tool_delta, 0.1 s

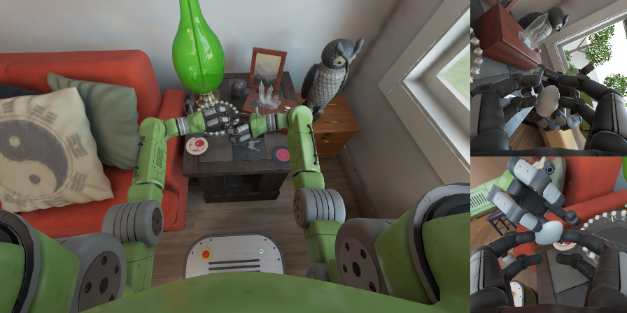R -32 535 434, -96 27 4, 13 34 93, 32, tips 18 -24 130, 18 24 130, -18 18 128, -18 -17 128. L -26 506 461, 93 14 35, 27 -89 -36, 22, tips 18 20 129, 18 -18 128, -18 -24 130, -18 22 129. Camera 1204, 0 86 51, 100 0 0

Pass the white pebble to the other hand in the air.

R500500500500500500485t500505498i500494498m500500500r500500500 L500500500500500500505t500504502i500496502m500501500r500500501
